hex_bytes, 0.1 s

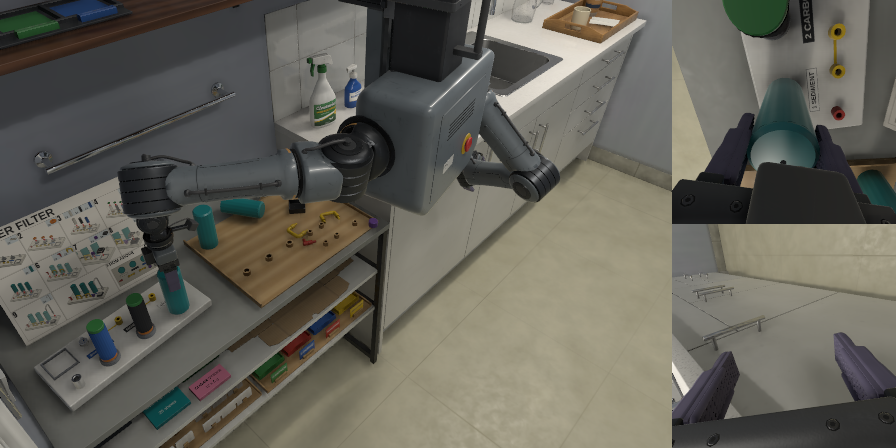R 485 1052 1494, 42 70 58, -37 71 -60, 94. L -429 974 927, -1 100 -1, -52 0 86, 58. Base. Camera 1118, 0 65 76, 100 0 0

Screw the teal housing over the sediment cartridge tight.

800800800800800800000800800800800800800681800800800
